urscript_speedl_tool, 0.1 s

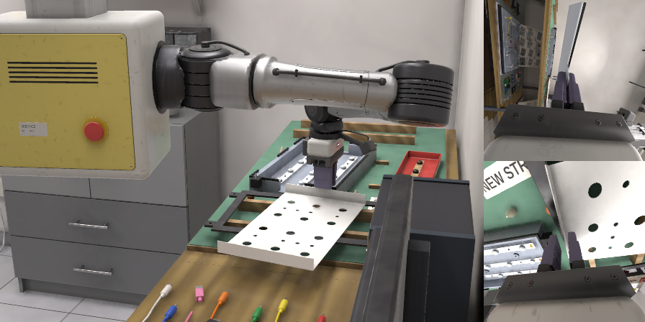R 173 501 1381, 0 100 0, -43 0 -90, 16. L -512 489 1799, 99 -2 14, -2 -100 0, 2. Base. Camera 586, -1 31 95, 100 2 0

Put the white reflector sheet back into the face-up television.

speedl(in_tool([-0.004, -0.005, 0.056, 0.00, 0.00, 0.00]), a=5) # right
rq_move(212) # right
speedl(in_tool([0.000, 0.000, 0.000, 0.00, 0.00, 0.00]), a=5) # left
rq_move(255) # left
set_base([0.000, 0.000, 0.00])
